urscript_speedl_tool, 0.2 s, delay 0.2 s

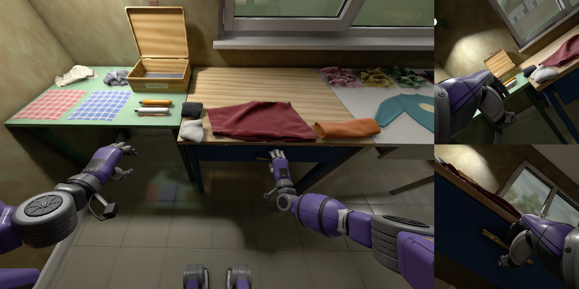R 261 605 376, 0 57 82, 0 -82 57, 36, tips 15 21 125, 21 73 125, 4 72 125, -13 73 122. L -274 400 234, 0 88 47, 0 47 -88, 40, tips 15 -20 124, 21 -75 125, 4 -74 125, -13 -75 121. Base. Head 0 53. Camera 1296, 0 79 61, 100 0 0

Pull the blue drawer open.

speedl(in_tool([0.000, -0.004, 0.003, 0.00, 0.00, 0.00]), a=5) # right
rq_move(159) # right
set_thumb([0.000, 0.000, 0.000]) # right
set_index([0.000, 0.000, 0.000]) # right
set_middle([0.000, 0.000, 0.000]) # right
set_ring([0.000, 0.000, 0.000]) # right
speedl(in_tool([0.000, 0.000, 0.000, 0.00, 0.00, 0.00]), a=5) # left
rq_move(149) # left
set_thumb([0.000, 0.000, 0.000]) # left
set_index([0.000, 0.000, 0.000]) # left
set_middle([0.000, 0.000, 0.000]) # left
set_ring([0.000, 0.000, 0.000]) # left
set_base([0.000, 0.000, 0.00])
set_head([0.00, 0.00])
